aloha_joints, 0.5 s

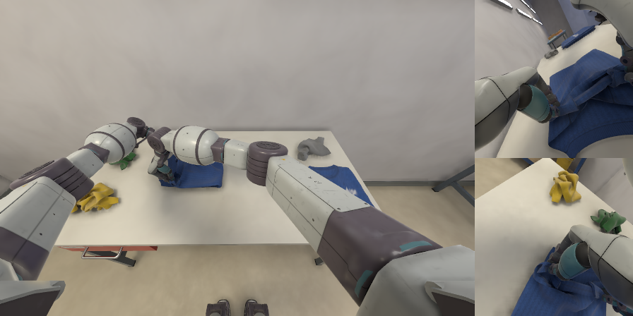R joints 72 -11 -87 58 72 -66 -23, 583 351 861, -1 -32 -95, -1 95 -32, 0, tips 20 48 153, 31 63 155, 7 62 153. L joints 65 39 -64 42 125 -74 -98, 773 350 863, 4 -28 -96, -14 95 -28, 0, tips 21 -45 154, 30 -64 155, 4 -62 154. Torso joints 563. Base. Head 0 48. Camera 113 1 1542, 67 0 -74, 0 -100 0
[1.137, 0.679, -1.109, 0.726, 2.186, -1.297, -1.716, 0.00, 0.021, -0.045, 0.154, 0.030, -0.064, 0.155, 0.004, -0.062, 0.154, 1.257, -0.187, -1.513, 1.016, 1.253, -1.160, -0.397, 0.00, 0.020, 0.048, 0.153, 0.031, 0.063, 0.155, 0.007, 0.062, 0.153, 0.563, 0.000, 0.000, 0.000, 0.000, 0.839]

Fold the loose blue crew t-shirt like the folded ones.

[1.139, 0.671, -1.110, 0.699, 2.182, -1.305, -1.731, 0.00, 0.026, -0.083, 0.137, 0.028, -0.037, 0.142, 0.007, -0.052, 0.148, 1.252, -0.197, -1.515, 0.997, 1.254, -1.146, -0.405, 0.00, 0.026, 0.084, 0.137, 0.028, 0.037, 0.143, 0.007, 0.052, 0.148, 0.564, 0.000, 0.000, 0.000, -0.001, 0.839]
